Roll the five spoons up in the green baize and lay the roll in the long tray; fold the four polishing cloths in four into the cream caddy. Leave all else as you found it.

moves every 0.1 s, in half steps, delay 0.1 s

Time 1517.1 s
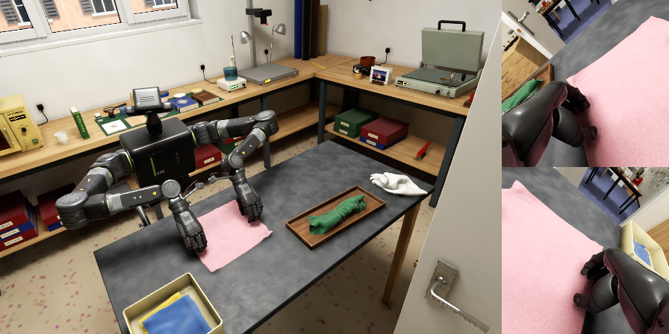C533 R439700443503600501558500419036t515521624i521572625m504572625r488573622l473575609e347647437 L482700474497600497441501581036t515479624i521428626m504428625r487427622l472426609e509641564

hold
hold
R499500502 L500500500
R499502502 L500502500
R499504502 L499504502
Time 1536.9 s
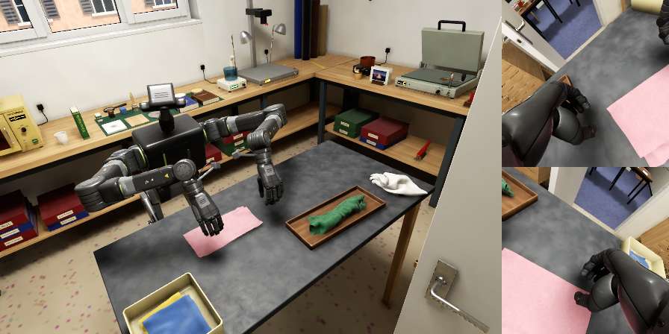C533 R456678442503599515554510417035t515522624i521572625m504572625r488573622l472575609e363638444 L501678473487599505456490589034t515478625i521428626m504428625r487428622l473425610e519635569

R479494526498510495500i500508500m500508500 L487494484493526502500m500492500
R476494529496512494500 L486494482492530503500r500496500
R474494529497512492500 L486494480492530503500
R475494531497512492500 L486494480490532503500
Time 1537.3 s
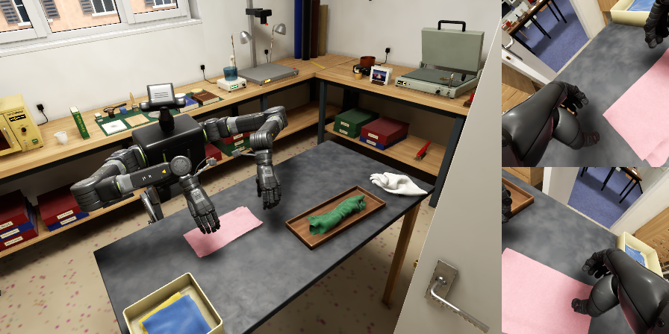C533 R452677448509599511547506412056t515511624i521582625m504582625r487583622l473585609e359638444 L499677470486599503475494597056t515489625i521418626m504418625r487418622l473416609e520639568

R475494531497512492500 L484494479490532505500
R476494529496512494500 L484496479492532505500
R479496528496512494500 L484496481493532506500
R483496528496514494500e499490502 L482496480494532504500
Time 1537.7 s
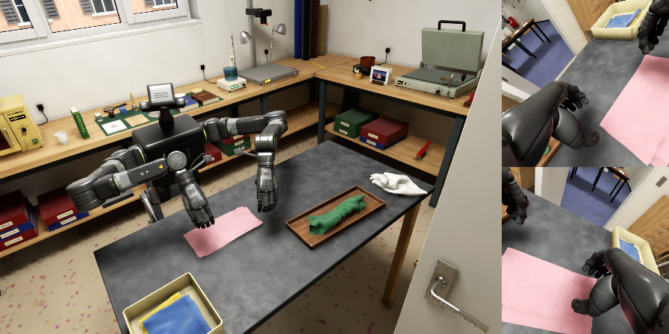C533 R448677453514599508541502409056t515511624i521582625m504582625r487583622l473585609e357637444 L496677466484599501494498600056t515489625i521418626m504418625r487417622l473416609e520642566

R486498525498514495500e505488504 L479498481496532505500e493512474
R491500524498516495500 L477500481496534505500
R492500522500518496500 L477500483496534505500
R493502523500518496500 L477502483498534506500
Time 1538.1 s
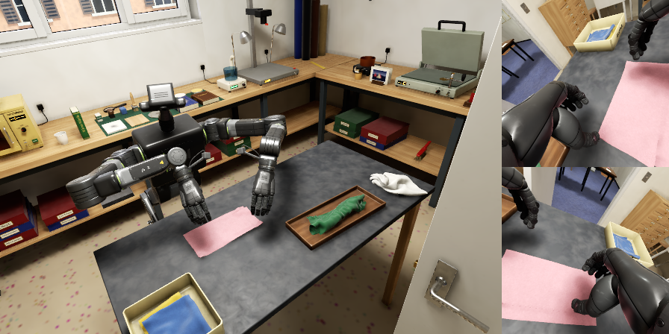C533 R446677457519598504531498405056t515511624i521582625m504582625r487583622l473585609e357635445 L492677462481598502517501598056t515489625i521418626m504418625r487417622l473416609e519644561

R494500521499518497500 L477502483499532504500
R496502522497518497500 L475502482499532504500
R496500522497516497500 L474500484499532504500
R495502524498516495500 L477500483499534504500
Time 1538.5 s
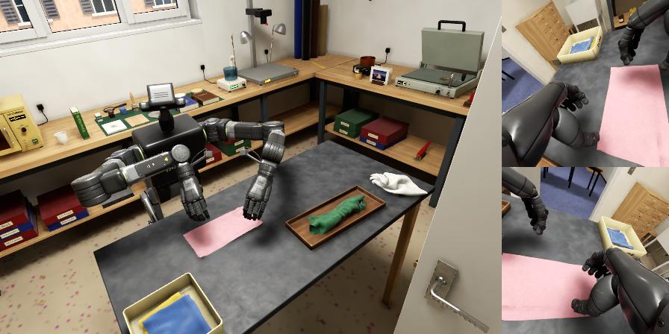C533 R446677461522598501519496402056t515511624i521582625m504582625r487583622l473585609e362634445 L487677458479598506539503592056t515489625i521418626m504418625r487417622l473416609e516648553

R496502522499520497500 L474500484499534504500
R499502521499522497500e532476512 L472504483499532504500
R501504520499524497500e535460522 L469504486499532504500
R504504518498528499500e538458523 L470504489499534502500
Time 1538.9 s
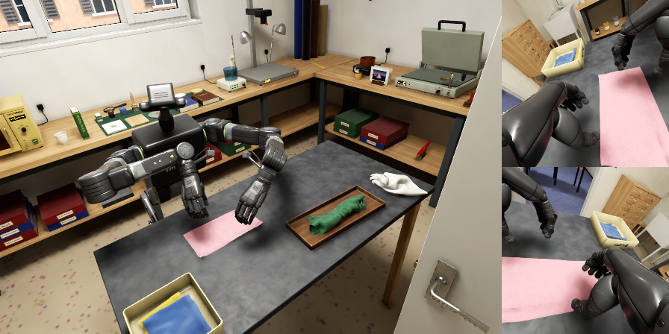C533 R446678465524597496503495400056t515511624i521582625m504582625r487583622l473585609e369629448 L482678454478597510561506579056t515489625i521418626m504418625r487417622l473416609e509651542

R507506515500530500500e546458530 L467504490500534500500
R510506514500532500500e547458533 L466506489500534500500
R510508514500534500500e551462536 L465510491502532501500
R512508513500534500500e551468536 L465510491500534500500
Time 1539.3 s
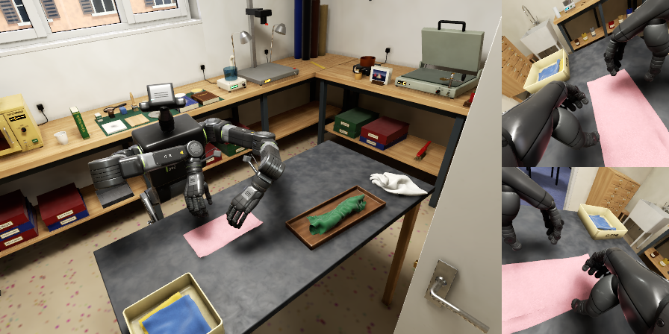C533 R447680468523597491484495401056t515511624i521582625m504582625r487583622l473585609e375623452 L476680452480597515576506565056t515489625i521418626m504418625r487417622l473416609e504651535

R513512511500534500500e547472535 L469512492501534498500
R514518509500534500500e549488529 L471518493501534498500
R516522508500534500500e550500525 L474522495501532498500
R517526506500532500500e548504525 L477526498500532500500
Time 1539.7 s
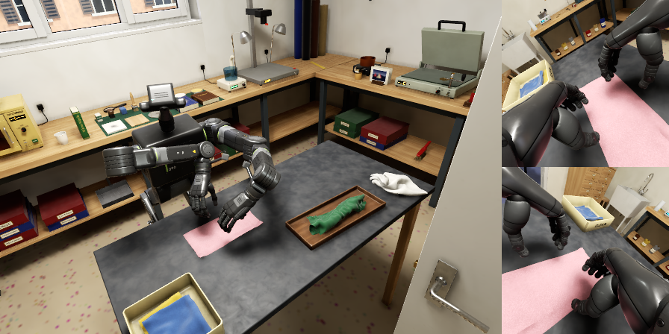C533 R450683469521597486462495408056t515511624i521582625m504582625r488583622l473585609e385618459 L471683451484597519589505546056t515489625i521418626m504418625r487417622l473416609e494651526

R515532506500528500500e547502528 L481532499500530500500
R513536505500524500500e543510523 L483536500500526500500
R510538502500518500500e534518513 L486540503499518497500
R506538500500512500500 L490538505501512498500
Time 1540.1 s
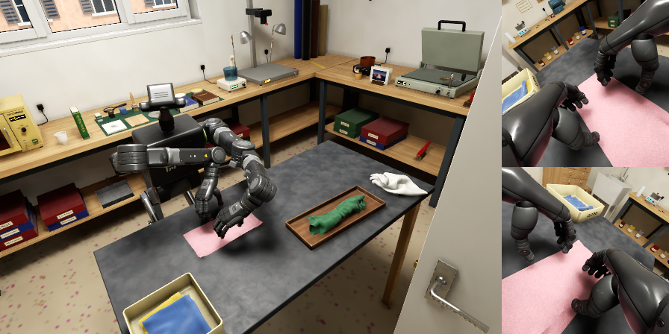C533 R453691470517597482444495417056t515511624i521582625m504582625r488583622l473585609e396619464 L467691450488597522596505527056t515489625i521418626m504418625r487417622l473416609e480653517

R504530501500508500500 L496530505500506500500
R501520503 L496520505500504500500
R499508502 L498510506
R499502502
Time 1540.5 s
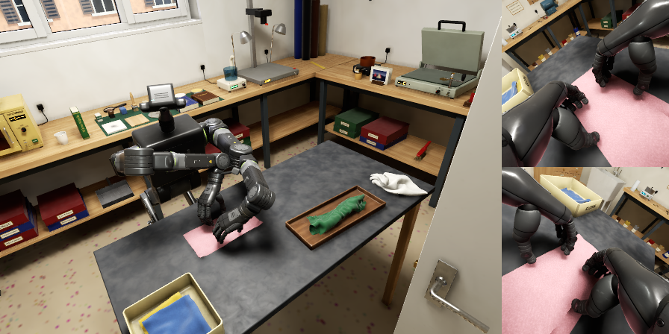C533 R454696469516597482441495419056t515511624i521582625m504582625r488583622l473585609e398622464 L467696450489597522597505524056t515489625i521418626m504418625r487417622l473416609e478655516

hold
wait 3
R499498502 L498496506
L497496507
hold
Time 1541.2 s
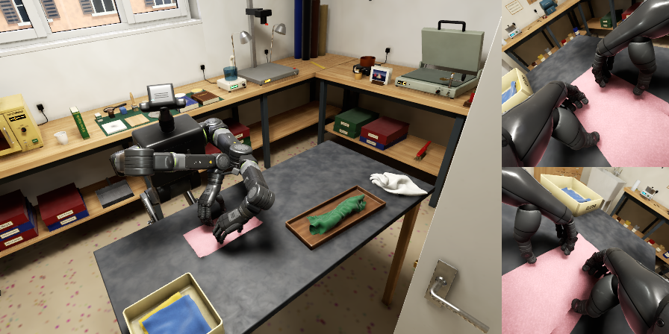C533 R454696469516597482441495419056t515511624i521582625m504582625r488583622l473585609e398623464 L467696450490597522597505524056t515489625i521418626m504418625r487417622l473416609e479655516

hold
L499498504
hold
hold
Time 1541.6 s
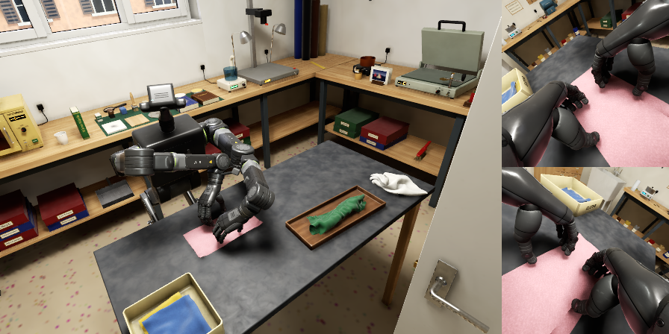C533 R454696470516597482441495419056t515511624i521582625m504582625r488583622l473585609e398623464 L467696451490597522597505524056t515489625i521418626m504418625r487417622l473416609e480656517

R500500500 L499500504
R503502499 L499502504
R504504500500502500500 L499504504
R504506500 L499506504500502500500
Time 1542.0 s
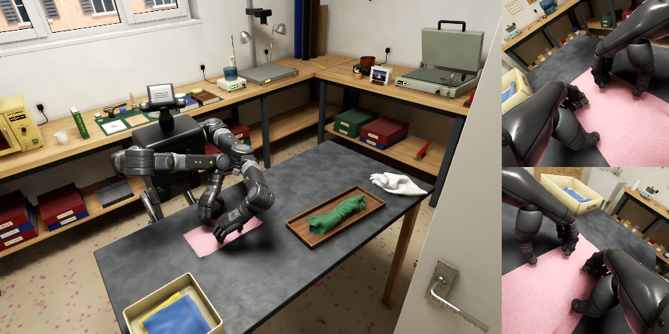C533 R454696469516597482441495420056t515511624i521582625m504582625r488583622l473585609e399623464 L467696451490597522597505524056t515489625i521418626m504418625r487417622l473416609e480656516

R503506499500502500500 L499506504
R503506499 L499506504500502500500
R503502499
hold
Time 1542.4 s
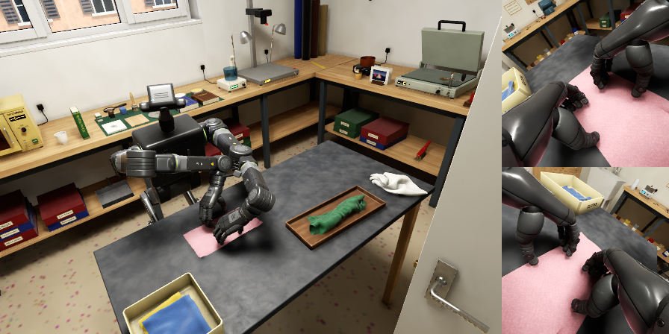C533 R455698469516597482440495420056t515511624i521582625m504582625r488583622l473585609e399624465 L467698450490597523597505523056t515489625i521418626m504418625r487417622l473416609e478656516

L498498506
R499500502
hold
hold
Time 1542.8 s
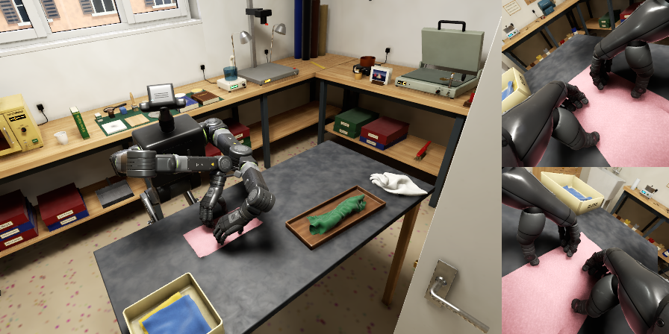C533 R455698469516597482440495420056t515511624i521582625m504582625r488583622l473585609e400624465 L467698451490597523597505522056t515489625i521418626m504418625r487417622l473416609e478656516

hold
R499500502 L498502506
R500502500 L498504506
R500506500 L498506506
R500506500 L498506506
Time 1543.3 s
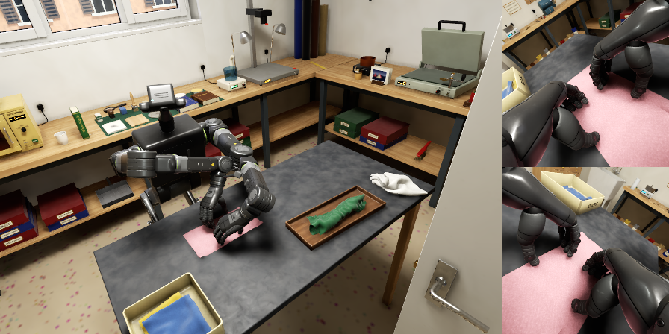C533 R455699468516597482440495420056t515511624i521582625m504582625r488583622l473585609e400625464 L467699451490597523597505523056t515489625i521418626m504418625r487417622l473416609e479657516

hold
hold
hold
hold
R500500500 L496500505
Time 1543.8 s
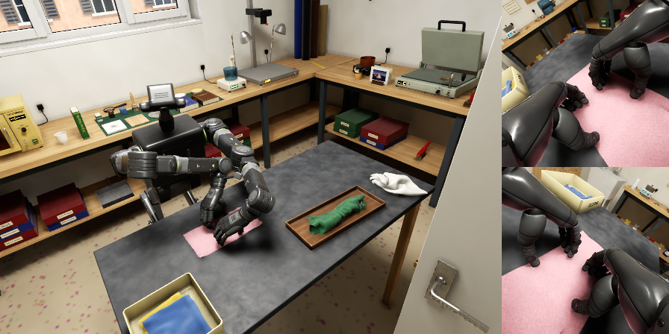C533 R456700468516597482440495420056t515511624i521582625m504582625r487583622l473585609e400625464 L467699451490597523597505523056t515489625i521418626m504418625r487417622l473416609e480657516

R500504500 L496502505
R500506500 L498504506
R500506500
hold
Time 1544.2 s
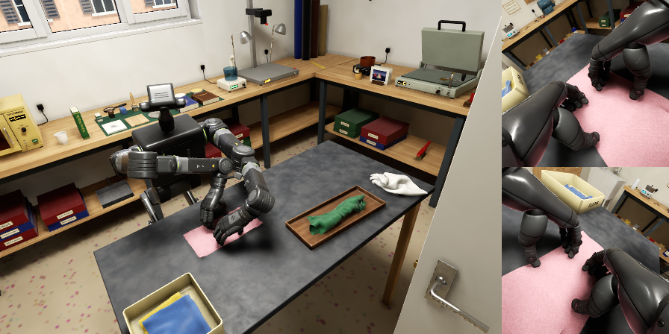C533 R456700468516597481440495420056t515511624i521582625m504582625r488583622l473585609e400626464 L467700451490597522597505522056t515489625i521418626m504418625r487417622l473416609e481658517

hold
Rt500507500i500494500m500494500r500494500l500495500 L499504502t500493500i500505500m500506500r500506500l500504500
Rt500512500i500489500m500489500r500489500l500490500 Lt500488500i500511500m500511500r500511500l500510500
Rt500513500i500488500m500488500r500488500l500489500 Lt500487500i500512500m500512500r500512500l500511500
Rt500511500i500493500m500489500r500489500l500490500 Lt499488500i500508500m500507500r500511500l500510500
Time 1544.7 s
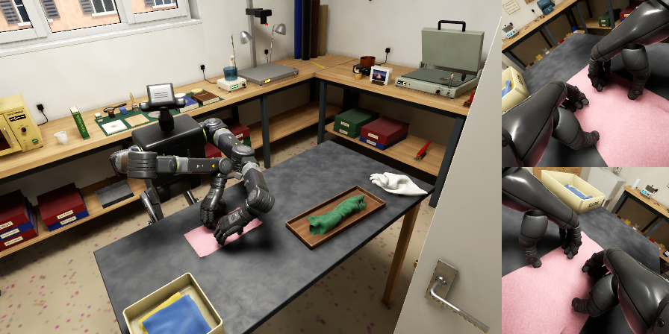C533 R456700468516597481440495420043t515517624i521575625m504576625r488576622l473578609e400626464 L467700451490597522597505522043t516483625i521425626m504425625r487424622l473422610e480658517

Rt500503500i500495500m500495500r500495500l500496500 L499506502t499496500i500506500m500505500r500505500l500503500
R499504504t500503500i500497500m500496500r500496500l500497500 L499506502500500500500t499497500m500504500r500504500l500503500
Rt500504499r500495500l500496500 Lt500494498i500505499m500503499r500507500l500506500
R499506504t501518496i499491498m500494499r499494500l500494500 Lt501480494i500511497m500506498r500508500l500507500
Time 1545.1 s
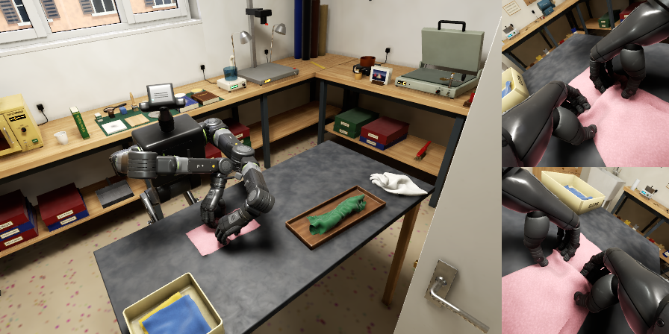C533 R456700468516597481440494420031t515524624i521569625m504570625r488570621l473571609e400626464 L466700451490597522597505522030t515476625i521432626m504431625r488430622l473428610e480658517

Rt503530489i499484495m500491497r499494500 Lt502472490i500516495m500508497l500506500
Rt503527490i499484495m500491497r500493499l500496500 L503504503t502481494i500511497m500506499r500504499
Rt501512496i500492498m500494499r500497499l500496500 Lt500496500i500503500l500503500
R500506506t500499501i500497500m500498500l500496500 L503506503t499504502i500500501m500500501r499502499l500503500
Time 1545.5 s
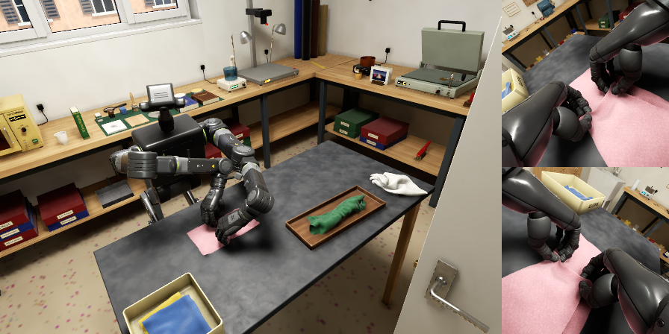C533 R456700467516597481440494420000t517545618i520559623m504562623r488566621l473565609e400626464 L466700451489597522597506522001t517456619i521443623m504438623r488435622l473436610e481658517

Rt499495502i500498500m500500501r499500500l500496500 Lt499506503m500500501r499500500l500504500
Rt499494503i500498500m500499501r499501501l500496500 Lt499506503m500501501r499499500l500504500
R499506504t499493503i500500501m500500501r499502501 L501506503t500506502i500499501m500500501
Rt499494503i500502501
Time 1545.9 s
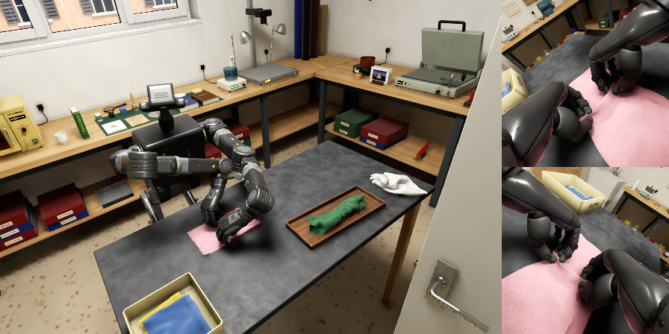C533 R456700468516597481440494420003t516541621i521558624m504560624r488566621l473561610e400626464 L466700451489597522597506522006t516461622i521442624m504439624r488435621l472440610e481658517

Rl500499500 Lt500503501m500500501r499498501l500501500
Rt500497501l500499500 Lt500503501
Rt500498501 Li500499500
Rt500498501l500499500 Ll500501500
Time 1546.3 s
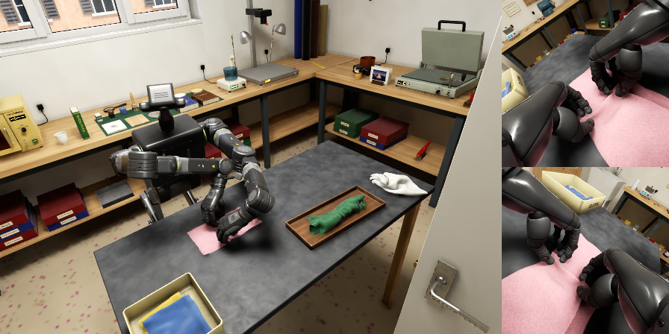C533 R456700468516597481440494420010t515535623i521560625m504560624r488566621l473559610e400626464 L466700452489597522597506522010t516465623i521441625m504439624r488434621l472442610e481658517

Rm500500501r499502501
Rt500498500 Lt500501500
Ri500500501
Rt500501499i500499500m500499500l500499500 Lt500499500i500501500m500501500
R499506504t501512496i500493498m500497499r499500500 Lt501488496i499507498m500503499r500501500
Rt502524491i500487495m500493498r500499500 Lt502477491i499513496m500506498r500502500
R498504506t504529486i499484493m500491497r500498500 L502504501t503471486i499516494m500509497r500503499
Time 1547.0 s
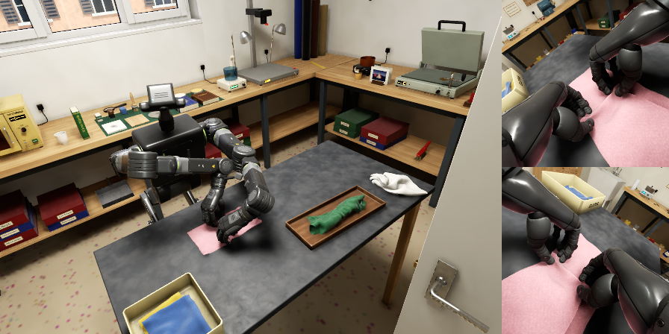C533 R456700468516597481440494420001t516541621i521556624m504559624r488566620l473557609e400626464 L466700452489597522597506522001t516459621i520445624m504440624r488435621l472443610e481658517

R498504506t503524488i499487494
Ri499486494r500498500 L501504503i499515494l500501500
Rm500492497l500499500 Lt503477488m500507497l500502500
Rt503523488i500485494m500491497 Lt503476488i500516493
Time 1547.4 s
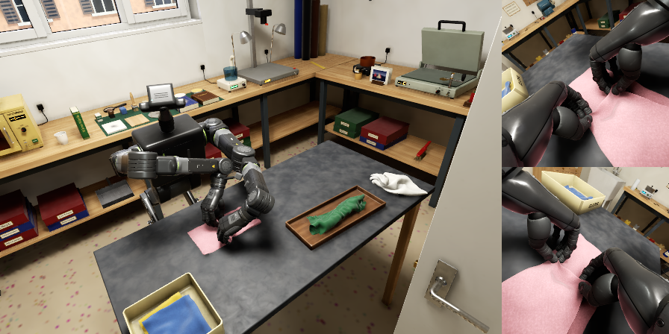C533 R456700468516597481440494420000t516543621i520556624m504558624r488564620l473557609e400626464 L466700452490597522597506522000t515457621i519444624m504443623r488437620l472443610e481658517

Rt503524488i500484494r499498500 Li500517493m501507498
Rl500499500 Li500517493m501508498l500501500
Rm501491497 L501506503t503476488
Rt503524487i498483493m501490496r500498500l500498500 L501506503i500518492m500508497l500501500
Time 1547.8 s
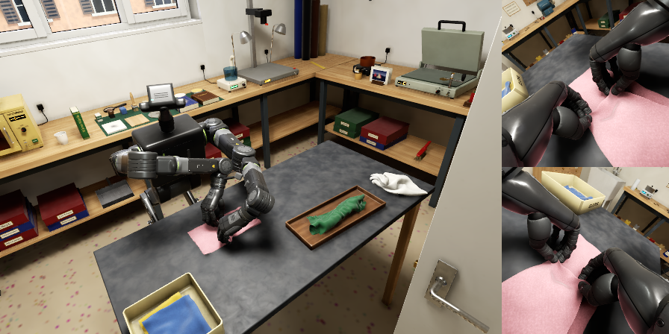C533 R456700468516597481440494420000t516543621i522557625m504557624r488563620l473555610e400626464 L466700451490597522597506522000t516457621i521443625m505444624r488437620l472445610e481658517

Rt503525487 Lt503475487r500501501l500501500
Ri498482493r500498500
Rr500498500
R499506504 L502506501i503519493r500502500
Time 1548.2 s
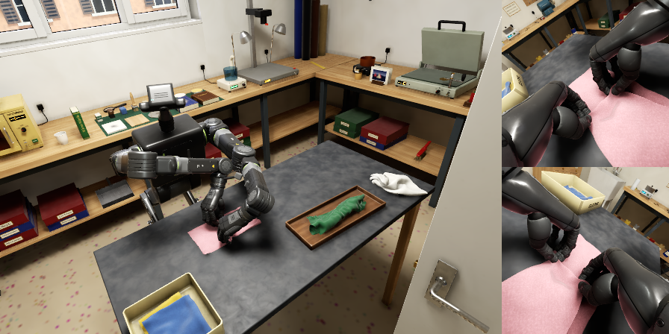C533 R456700468516597481440494420000t516543622i521557625m505557625r488561621l473554609e400626464 L466700452489597522597506522000t514457621i517443625m504444624r488438621l472446610e481658517

Rm500490496r500498500l500499500
Rt503526486i498482492 Li501519492
Rm500490496r500498500 Lt502475487m500509497r500502500l501501500
hold
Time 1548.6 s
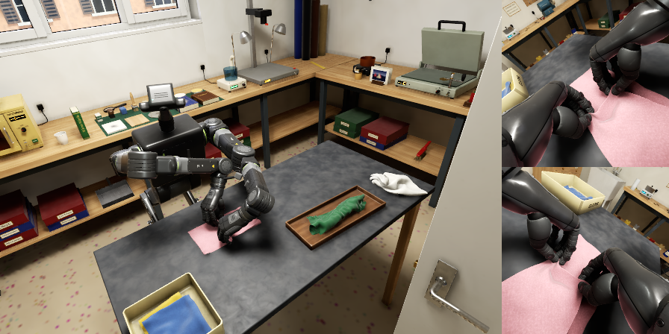C533 R456700468516597481440494420000t516543622i520556625m505557625r488560621l473553609e400626464 L466700452489597522597506522000t514455621i522444625m504443624r488439621l472446610e481658517

Rr500498500 Li498519492
L502506501r500502500l500501500
Rr500498499 L502504501
R498504506m500490496r500497499 Lt504477488i491515493m501510496r500502500l500501500
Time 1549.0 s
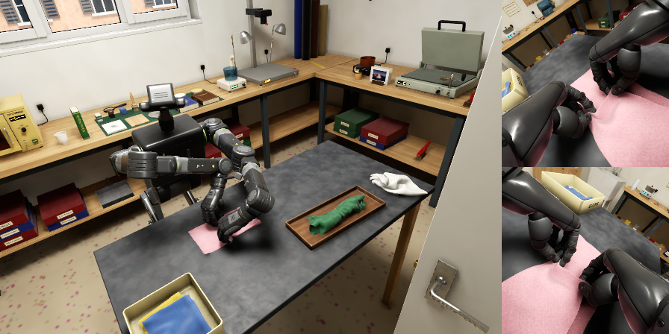C533 R456700468516597481440494420000t515543622i519557625m504557625r488559621l473553609e400626464 L466700452489597522597506522000t516454621i529447625m504444624r488441621l473447610e481658517

R498500506 L504498501
R498494506i500481492r500499500 L504494501501498498500t504477488i492516493r500502499
R498488506r500499500 L502486501i498520491
R495482507 L500480500t507477488l500501500
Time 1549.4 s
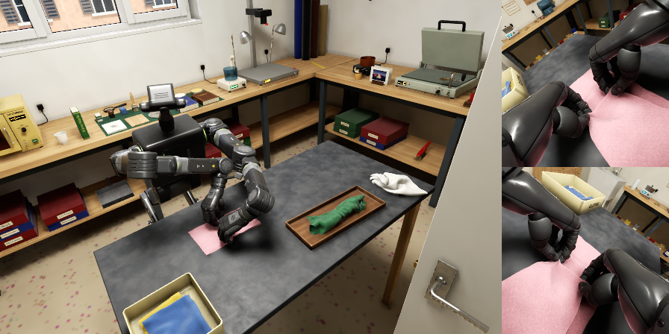C533 R456699467516597481440495420000t515543622i516557625m504555625r488557620l473553609e400625464 L467699451490597523597505522000t513453621i521443626m504444625r488443620l473448610e481658517

R495476507t504526487m501491496l499499500 L499474502500498500500i498522490
R496474505 L499474504i491518492m501510496
R496474505502500501500 L499472504
R496472505t504526486 L501470503t503478488i492519492l500501500
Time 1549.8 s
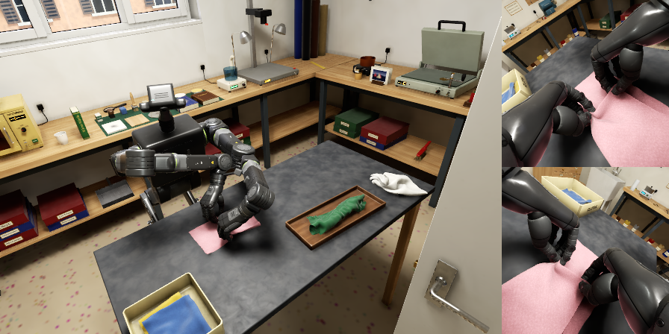C533 R456695468516597481440495420000t515544622i516558625m504555625r488556620l472552609e399624464 L467695451489597523597505523000t516451620i527444626m504445625r488443620l473449610e481656517

R496472505i504479491m500490495 L499470502i492520491
R497474503 L499472502m500510496
R497480503t504526486 L499480504t503477487
R497486503 L500486504l500501500
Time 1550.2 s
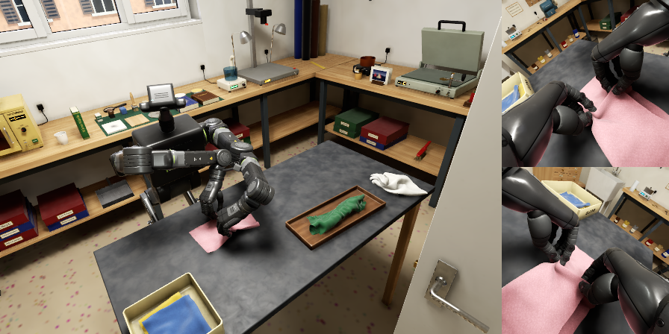C533 R456690468516597482440495420000t515544622i516558625m503555625r488556620l472552609e397621465 L467690451489597523597505523000t518451621i530446626m504446625r488443620l472450610e479653516

R499492504 L500492504i489519492m501510495
hold
hold
R496498505 Li490520491
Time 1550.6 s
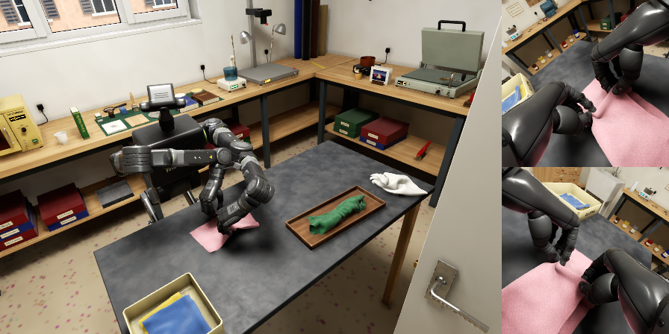C533 R456689468516597482440495420000t515544622i516558625m503554625r488556620l472552609e397621465 L467689451489597523597505523000t518451621i529445626m503447625r488443620l472450610e479652516

hold
hold
R497498503
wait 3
R496500505
R496504505 L499502502
R497510503 L499508502
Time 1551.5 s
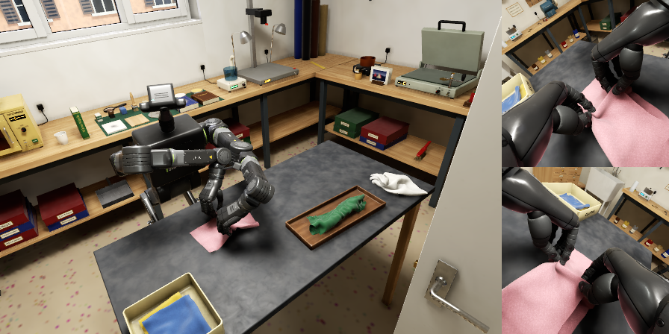C533 R456689468516597482440495420000t516544622i516558625m503554625r488556620l472552609e397621465 L467689451489597523597505523000t517451621i528445627m503447625r488443620l472451610e479652516

R497514503 L499514504i492521490e506504507
R499518504 L500518504
R498520506 L502520505i493522490
R498524506 L501522503498498499500i497525489
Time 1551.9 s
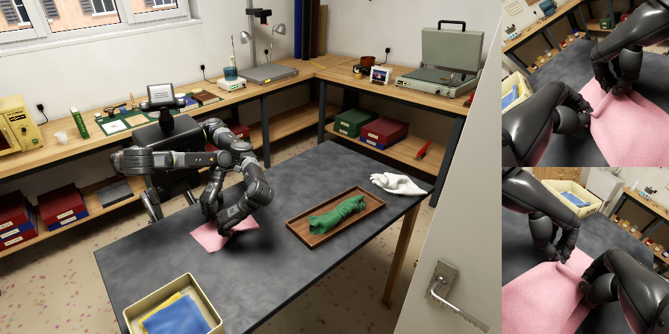C533 R456693468516597482440495420000t516544622i516558626m503554625r488556620l472552609e398623464 L466693451489597523597505523000t514450621i522442627m503447625r488443620l472451610e480653517

R496524505e506508500 L501522503
R496520505 L501520503
R496516505 L501516503
R496512505 L499512502
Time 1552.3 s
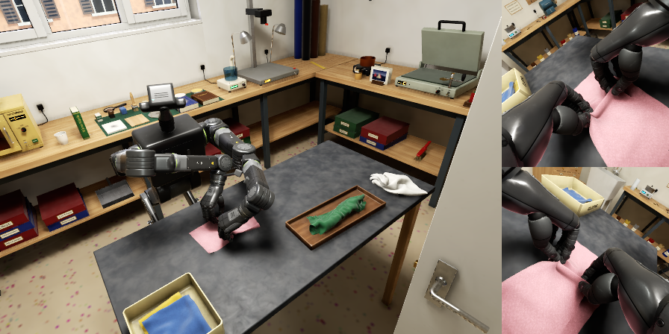C533 R456697468516597482440495420000t516544622i516558626m503554625r488556620l472552609e399624464 L467697452490597523597505524000t515451621i522442627m503447625r488443620l472451610e482656518

R496510505
L501502503
L501500503
hold
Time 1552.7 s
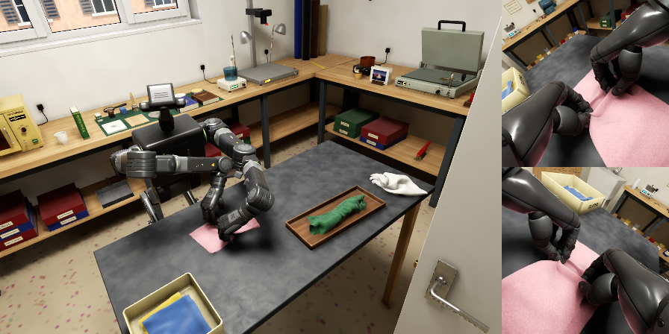C533 R456698468516597482440495420000t516544622i516558626m503554625r488556620l472552609e399625464 L466698452490597523597505524000t515451621i522442627m503447625r488443620l472451610e482657518

hold
R499498502500500500500 L499498504500500500500
hold
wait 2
R499498502 L499498504
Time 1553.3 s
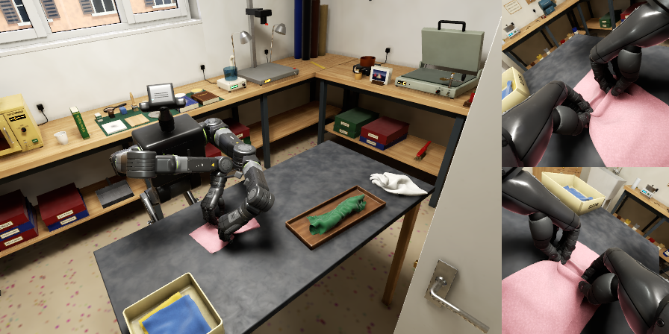C533 R456698467517597482440495420000t516544622i516558626m503554625r488556620l472552609e399625464 L466698452490597523597505523000t514451621i522442627m503447625r488443620l472451610e482657518

hold
hold
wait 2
Rt503521489i504482493m501495497r500502501l499503500 Lt504483491i498520492m501506497r500497501l499497500
Rt501500499i504498498m501508500r499512502l498512501 Lt502505500i499502497m501492500r500492502l497487502
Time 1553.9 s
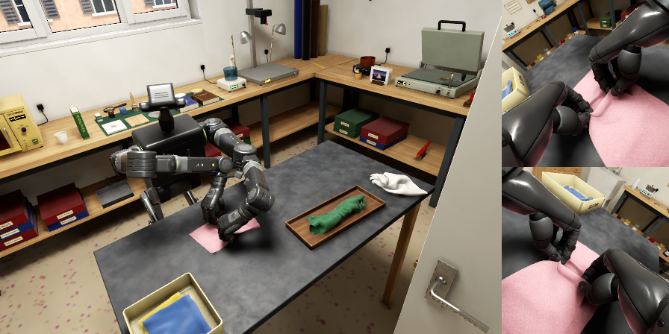C533 R456698467516597482440495420000t516544622i516558626m503554625r488556620l472552609e400625464 L466698452490597523597505524000t514451621i522442627m503447625r488443620l472450610e482657518

Rt499477503i503516500m501518501r500519502l499521501 Lt500528504i499482500m501480502r499481502l499474501
Rt497471503i501521500m501522501r500515501l500523500 Lt500535503i498481499m501476500r500484501l501473500
Rt498470502i501522500m500518500r500512500l501516499 Lt500534503i498478499m501480500r500488500
Rt499485500i501510500r500508500l501511499 Lt500517500i499490498r500492500l502490498
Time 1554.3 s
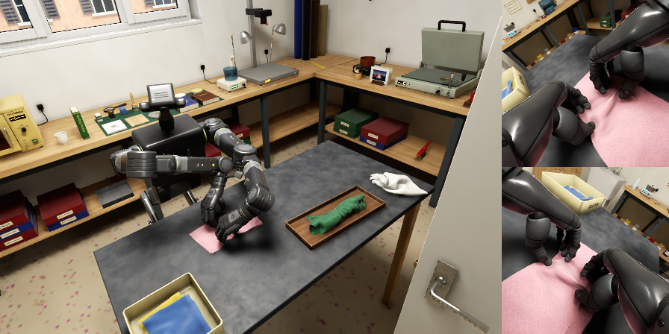C533 R456698468516597482440495420036t515523625i521574626m504573626r488573622l471574610e400625464 L467698452489597523597505524034t515477624i522427626m504427626r488426622l471424611e482657518

Rt500495500l501506499 Lt500505500i499496499m500496500
Rm500501500
Rt500501500
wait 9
R497498503 L499498502
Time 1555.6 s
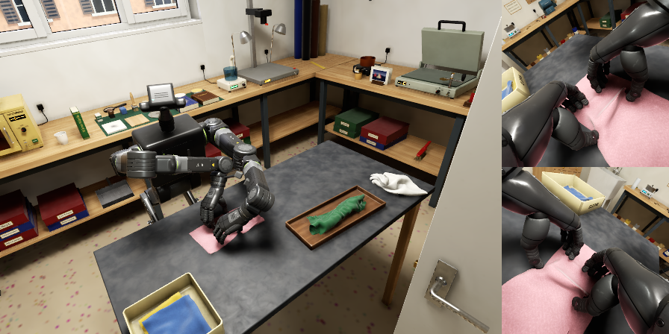C533 R456698468516597482440495420050t515514624i521580626m504580625r488580622l472582609e400625464 L466698452489597523597505524051t515486624i521421625m504420625r488420622l473418609e483657518

R495498507 L500496500
R495496509 L500494500498498499500
R494494511499502502500 L500494500498496499500
R493494512501504503500 L502496501497496501500
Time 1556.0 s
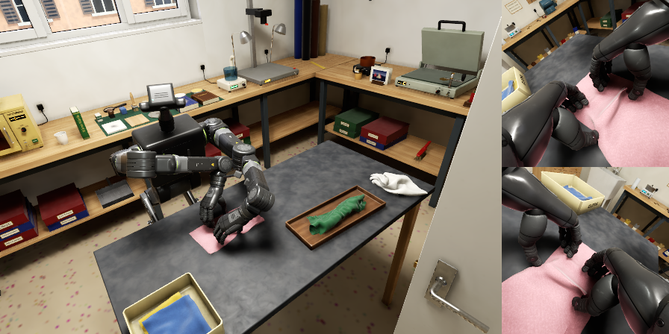C533 R455698469516597482440495420050t515514624i521580626m504580625r488580622l472582609e400625464 L467698451489597522597505525051t515486624i521421625m504420625r488420622l473418609e482656518

R492496514500506504500 L502496501497494501500
R491496514500508504500 L502496501496492500500
R490496515500508504500e508492512 L502496501496492500500
R490496515501508503500e508488514 L503496499496494500500
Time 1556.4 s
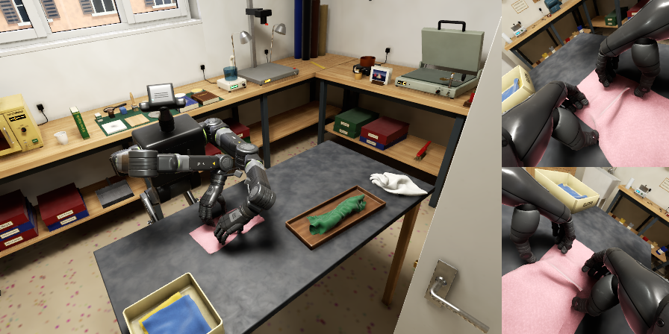C533 R454697471512598482436494423050t515514624i521580626m504580625r488580622l472582609e401624466 L468697450488597519596506529051t515486624i521421625m504420625r488420622l473418609e486657520

R492496514501506503500 L500496500496494500500
R492498510501504503500 L500496500
R495498507 L499498502497496501500
R496498505499502502500 L500498500
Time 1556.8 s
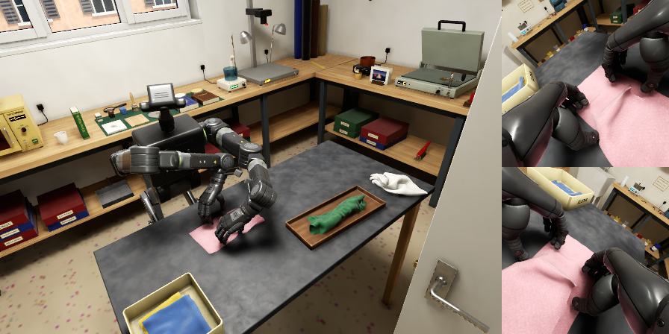C533 R452697473510598482434493425050t515514624i521580626m504580625r488580622l472582609e402623467 L468697450487598517595507532051t515486624i521421625m504420625r488420622l473418609e488658522

L499498502
hold
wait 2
R499498502 L499496504
R501496503500498500500 L502496505
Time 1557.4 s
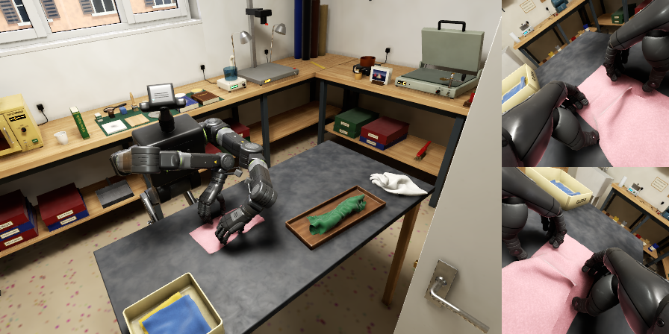C533 R452697473510598481434492426050t515514624i521580626m504580625r488580622l472582609e402623468 L468697450487598517594508532051t515486624i521421625m504420625r488420622l473418609e489658522

R505494504500496500500 L505494508
R509492505500496500500 L507492511
R510492508500496500500 L508490514500498500500
R510492508500494500500e503510497 L509492516
